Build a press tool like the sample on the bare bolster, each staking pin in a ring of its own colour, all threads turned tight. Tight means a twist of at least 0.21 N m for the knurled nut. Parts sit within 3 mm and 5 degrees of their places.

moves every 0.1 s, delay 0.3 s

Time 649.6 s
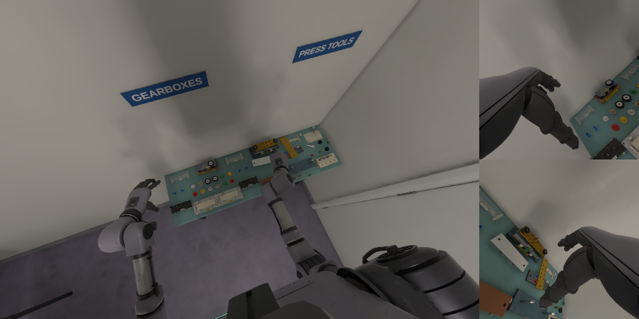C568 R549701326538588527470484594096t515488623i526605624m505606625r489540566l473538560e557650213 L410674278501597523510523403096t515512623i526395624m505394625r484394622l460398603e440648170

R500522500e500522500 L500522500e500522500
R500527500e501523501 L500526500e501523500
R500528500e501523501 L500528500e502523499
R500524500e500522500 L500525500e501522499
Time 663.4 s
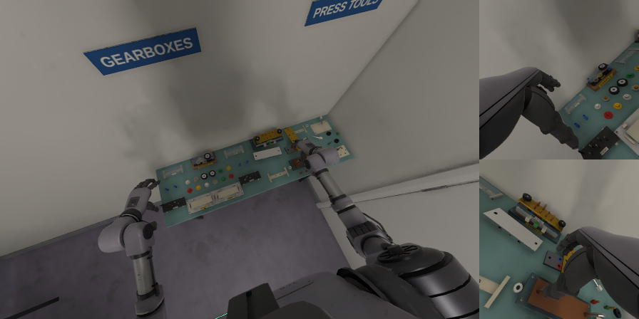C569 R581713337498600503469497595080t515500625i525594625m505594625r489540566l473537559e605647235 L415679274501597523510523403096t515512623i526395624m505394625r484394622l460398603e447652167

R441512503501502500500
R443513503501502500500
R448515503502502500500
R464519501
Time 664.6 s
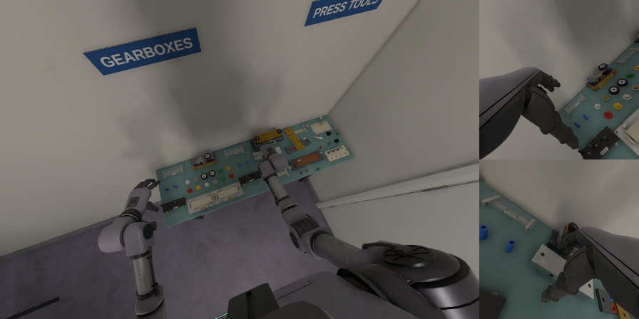C569 R538727340498600507475493597088t515495625i525599625m505598625r489540566l473537559e560655238 L415679274501597523510523403096t515512623i526395624m505394625r484394622l460398603e446652167

R500513502499500501500
R500515502
R501511501
R500507500
hold
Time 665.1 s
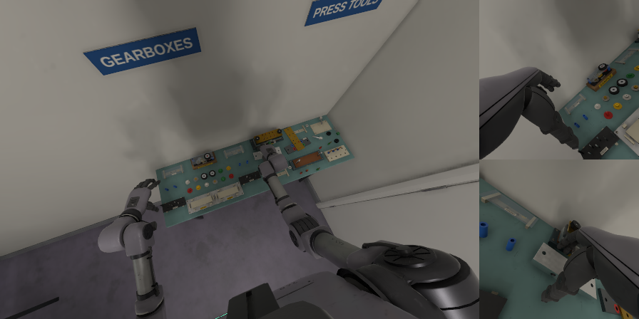C569 R538729340498600507475493597088t515495625i525599625m505598625r489540566l473537559e560654240 L415679274501597523510523403096t515512623i526395624m505394625r484394622l460398603e446652167

hold
Rt500501500i500498500m500498500
Rt500505500i499494500m500495500
Rt500508500i499492500m500492500
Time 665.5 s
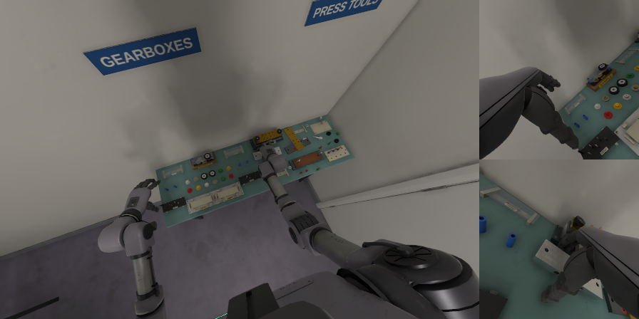C569 R538732341498600506475493597089t515495624i525599625m505598625r489540566l473537559e560654242 L415679275501597523510523403096t515512623i526395624m505394625r484394622l460398603e446652167

Rt500511500i499491500m500490500
Rt500512500i500496500m500490500
Rt500512500i500502500m500502500
Rt500512500
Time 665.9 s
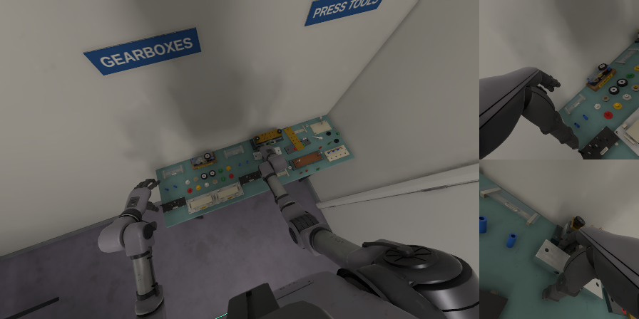C569 R538732341498600506475493597078t515500624i525592625m505592625r489540566l473537559e560654242 L415679274501597523510523403096t515512623i526395624m505394625r484394622l460398603e446652167

Rt500511500
Rt501511500
Rt501510500
Rt501506499i500494500m500494499r500500499l500500499
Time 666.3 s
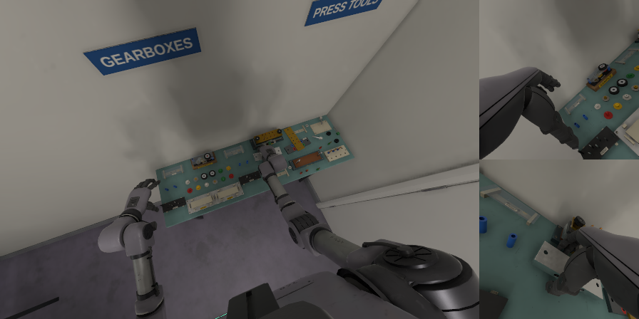C569 R538732340498600506475494597065t514512624i525592625m505592625r489540566l473537559e560654242 L415679274501597523510523403096t515512623i526395624m505394625r484394622l460398603e446652167

Rt502519495i499485500m500486498r500500497l500500498
Rt503532489i498478499m500478497l500500497
Rt503532488i498479498m500480497r500500497
Rt503534487i498478497m500478496r500500497l500500498
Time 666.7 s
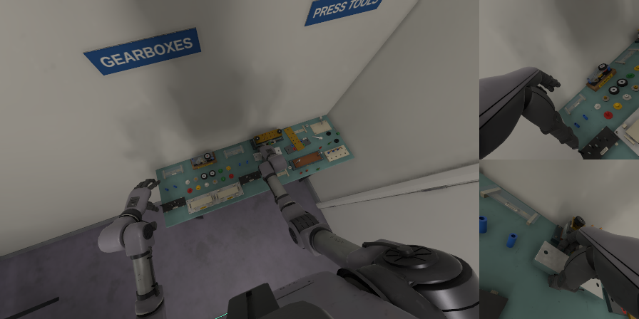C569 R538732340498600506475494597051t515522624i524589625m505589625r489540566l473537559e560654242 L415679274501597523510523403096t515512623i526395624m505394625r484394622l460398603e446652167

Rt504535486r500500497l500500498
Rm500479495r500500497l500500498
Rr500501497l500500498
hold
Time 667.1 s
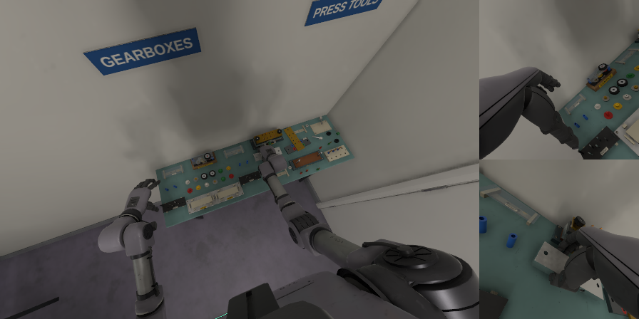C569 R538732341498600506475493597044t515525623i524584626m505585625r489540561l473537556e560654242 L415679274501597523510523403096t515512623i526395624m505394625r484394622l460398603e446652167

R501500498r500501498l500501498
R503500492
R505500487t504527490i499484498m500484497r500501499
R504500489t501510498i500495500m500494500r500500501l500499501
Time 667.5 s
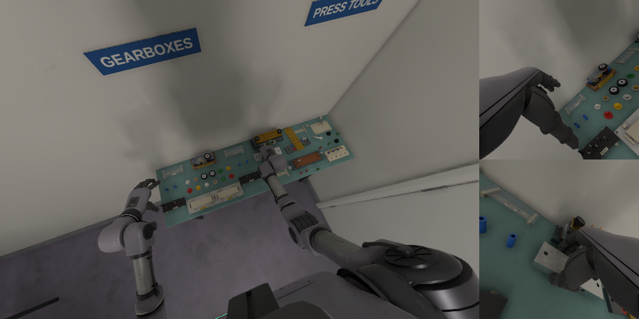C569 R538732341498600506475494597044t515525624i524584626m505585625r488541558l473537554e560654242 L415679275501597523510523403096t515512623i526395624m505394625r484394622l460398603e446652167

R502500495t501500500i500501500m500500501
Rt500499500m500501500
Ri500501500
Rt501500500m500500499
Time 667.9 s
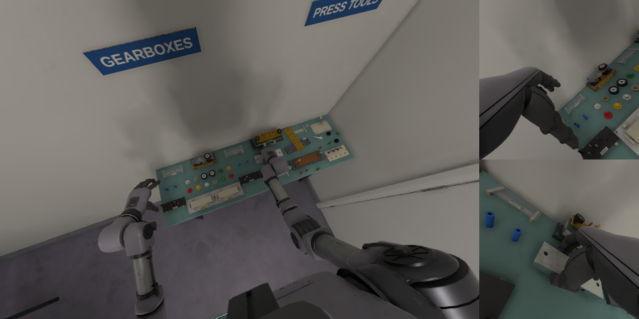C569 R539732337498600506475493597046t514525624i524584626m505586626r488541558l473538553e561655238 L415679274501597523510523403096t515512623i526395624m505394625r484394622l460398603e446652167

Rt500498500i500503500m500502500
Rt500492500i501506500m500506500r500499502l500500502
Rt500487500i500505500r500499505l500500504
Ri500501500m500502500r500499506l500500504
R501499500t501493501i500498500m500498500r500500505l500500503
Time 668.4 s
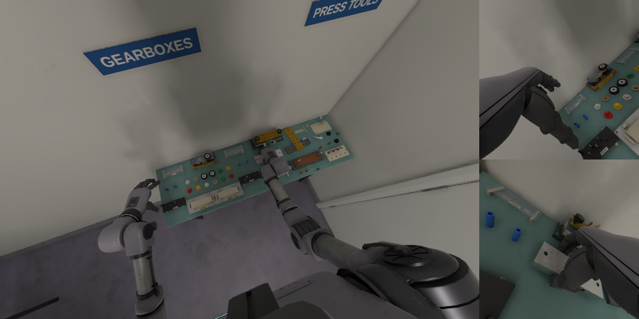C569 R540732337498600506475493597051t515522624i524588626m505588625r488541558l473537554e561655237 L415679274501597523510523403096t515512623i526395624m505394625r484394622l460398603e446652167

R504492502499500500500t501496501m500497500l500500502
R508485505498500499500t500494500i500502500m500502500
R515484510496500498500t500492500i501507500m500507500r500500501
R519489512494500498500t500492500i501508500m500508500
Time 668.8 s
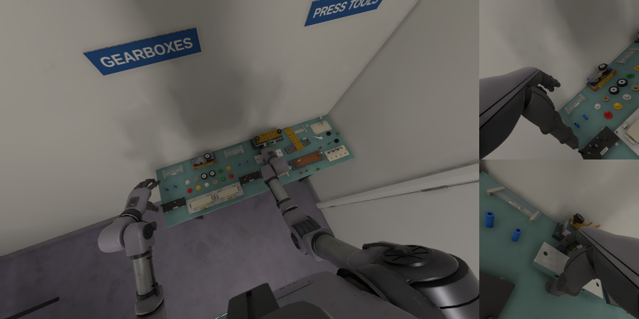C569 R540732337498600506475493597066t515509624i524590626m505591625r489540565l473537558e561655237 L415679274501597523510523403096t515512623i526395624m505394625r484394622l460398603e446652167

R515494510i500504500m500504500
Ri500500499m500500499
Ri500498500m500498500
Ri500498500m500498500
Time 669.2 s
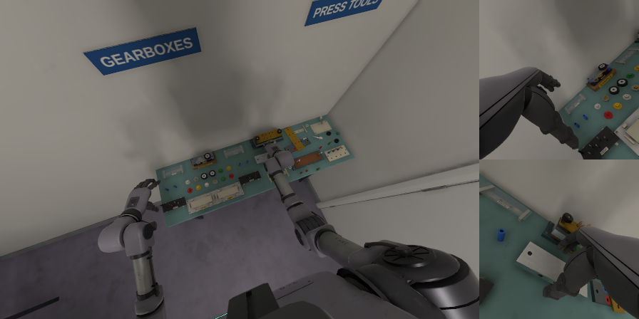C569 R546727340500600500475500597082t515500625i525597626m505597626r489540566l473537559e565655240 L416679275501597523510523403096t515512623i526395624m505394625r484394622l460398603e446652167

R500498500m500498500
R500492500
R500485500
R500482500
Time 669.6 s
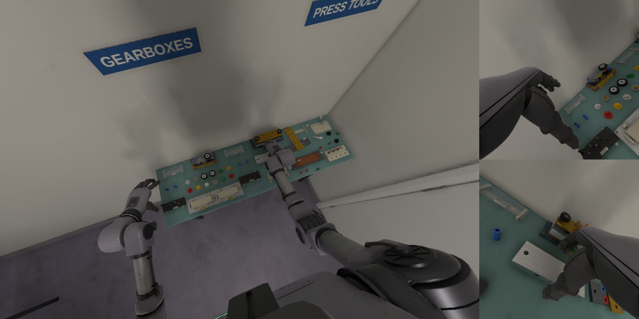C569 R546726341500600500475500597081t515499625i525595626m505596625r489540566l473537559e566654241 L415679275501597523510523403096t515512623i526395624m505394625r484394622l460398603e446652167

R500484500
R500490500
hold
hold
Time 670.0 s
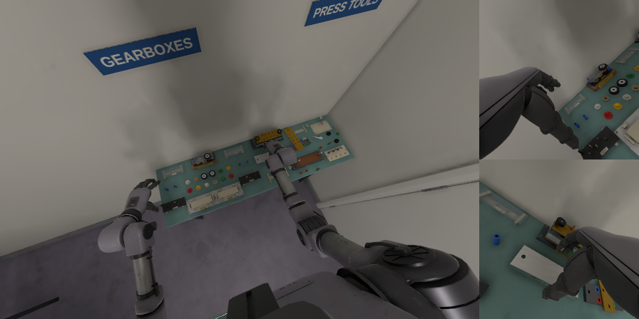C569 R546721341500600500475500597081t515499625i525595626m505595625r489540566l473537559e567655240 L415679274501597523510523403096t515512623i526395624m505394625r484394622l460398603e446652167

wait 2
Rt500497500i500503500m500502500r500499505l500500502
Rt500493500i501507500m500506501r500501524l501498515
Rt500491499i501509499m500509500r499527550l498511539
Rt500492498i501507499m500509500r496554549l492543546
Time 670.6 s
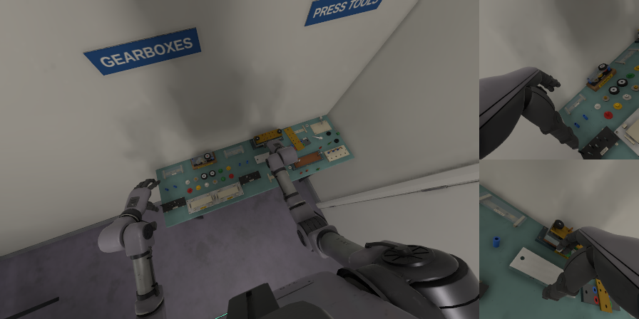C569 R547719341500600500475500597081t515499625i525595626m505595625r489540566l473537559e567655239 L415679274501597523510523403096t515512623i526395624m505394625r484394622l460398603e446652167

Rr495562526l487563526
Rl489551503
Rr498518498l495524493
Rl498507496
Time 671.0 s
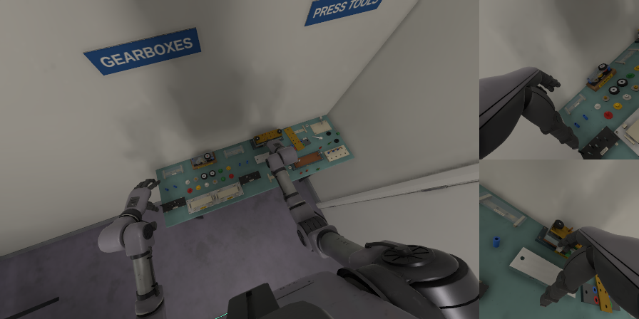C569 R546719341500600500475500597096t515489623i526605624m505605625r486578623l468564608e567655239 L415679274501597523510523403096t515512623i526395624m505394625r484394622l460398603e446652167

hold
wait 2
R500503500t500508502i499495501m500498500r500497500l501496502
R500506500500499500500t500512502i499491501m500494500r501493500l501494503
R500509500500498500500t500514501i499489501m500491500r501491500l502492503
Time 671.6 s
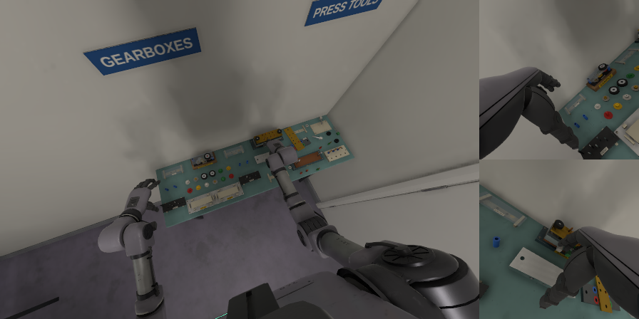C569 R546719341500600500475500597096t515488623i526606624m505606625r484607622l461599605e567655239 L415679274501597523510523403096t515512623i526395624m505394625r484394622l460398603e446652167

R501511500500497500500t500512500i499490500m500490500r501490500l502493502
R501512500500497500500t500508500i499490500m500489500r501490500l501498501
R501511500500498500500t500503500i500496500m500489500r501490500l501497501
R500509500500498500500t500502500i500496500m500495500r500496500
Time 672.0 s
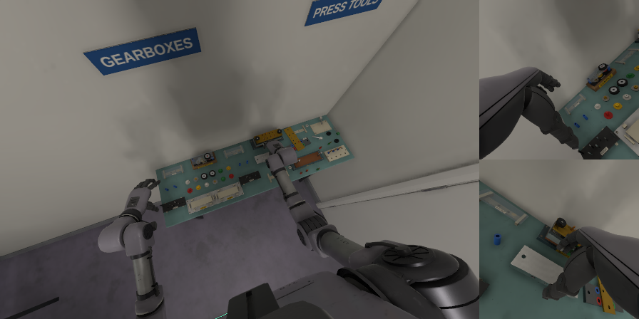C569 R546722341500600500473500596080t515501625i525595626m505598625r485598622l463590608e567655240 L415679274501597523510523403096t515512623i526395624m505394625r484394622l460398603e446652167

R500507500i500501500m500501500r500496500
Rt500509500i500496500m500500499
Rt500501500i500499500m500498500r500500499
Rt500505500i500497500m500497500r500499500
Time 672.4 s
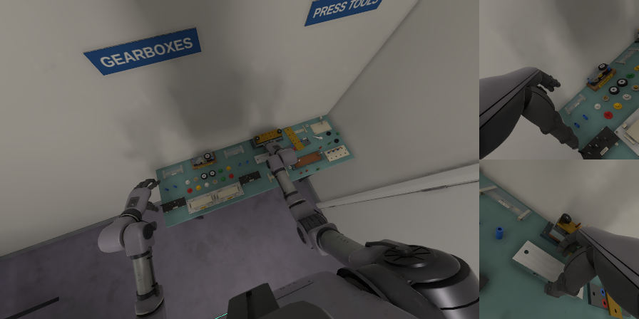C569 R547726341500600500470500595066t515507625i524587626m505588625r486588622l464586610e567654242 L415679274501597523510523403096t515512623i526395624m505394625r484394622l460398603e446652167

Rt500496500i500500499
R500501500t500497500i500501500r500499500
R500508500500499500500i500501500
R500514500
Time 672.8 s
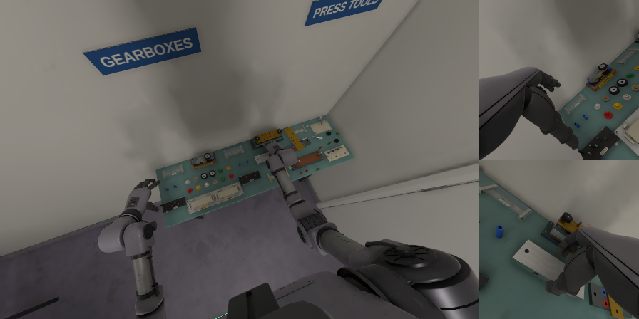C569 R547727341500600500470500595059t515511625i524585626m505586625r486586622l464586610e567654242 L415679274501597523510523403096t515512623i526395624m505394625r484394622l460398603e446652167

R500515500501499500500
R500511501
R500507500
hold
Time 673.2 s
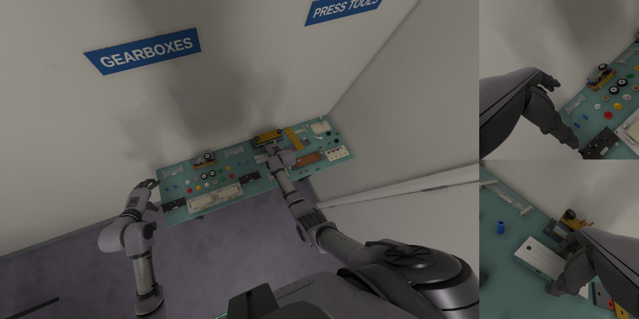C569 R547730341500600500469500595063t515508625i524586625m505586625r486586622l464586610e566654243 L415679274501597523510523403096t515512623i526395624m505394625r484394622l460398603e446652167

hold
Rt500501500i500498500m500498500r500498500l500499500
Rt500505500i499495500m500495500r500495500l501496500
Rt500508500i499492500m500492500r501492500l501493500
Rt500510500i499490500m500490500r501490500l502491500
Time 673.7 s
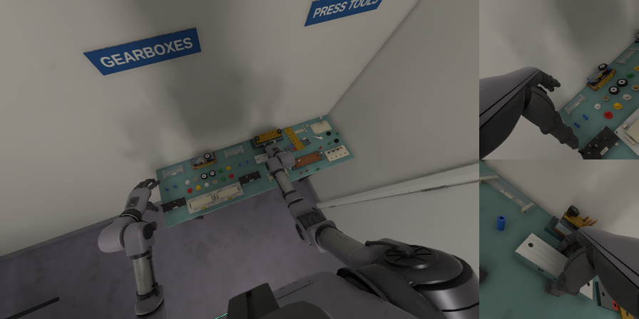C569 R547733341500600501469499595063t515508625i524586625m505586625r486586622l464586610e566654244 L415679274501597523510523403096t515512623i526395624m505394625r484394622l460398603e446652167

Rt500510500i499489500m500489500r501490500l502491499
Rt500502500i500499500m500501500r500499500l501497500
Rt501519497i500494499m500499499r500498499
Rt503535490i499487497m500496498r500496499l500501500
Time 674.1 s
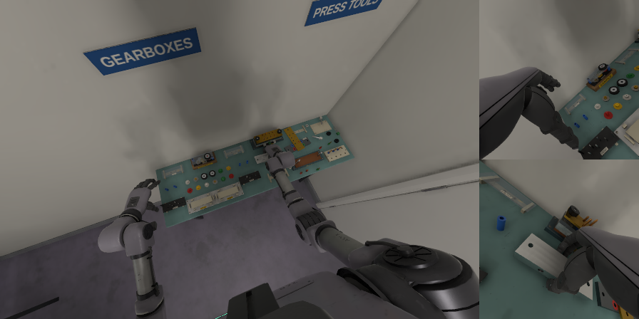C569 R547733341500600501469499595048t515515625i523578625m505579625r486578622l465578610e566654244 L415679275501597523510523403096t515512623i526395624m505394625r484394622l460398603e446652167

Rt504539487i499481495m500491497
hold
Rt504540486i498475494m500485497r500494499l501497500
Rl501495500
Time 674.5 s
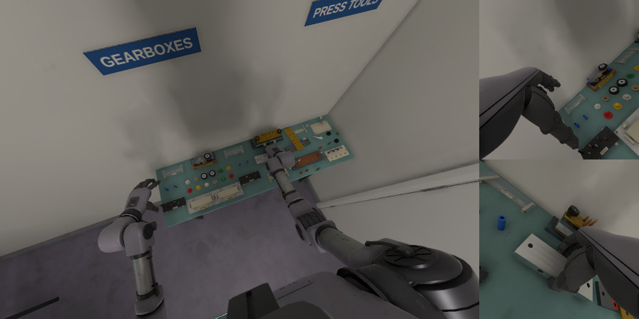C569 R547733341500600500469500595045t515518625i523577626m505578625r487577622l466575610e566654244 L415679274501597523510523403096t515512623i526395624m505394625r484394622l460398603e446652167

hold
R501498500
R504488500r500494499l499500500
R510477500
R527471500t503539486i498477494m500487496l500499500
R544472498500499500500
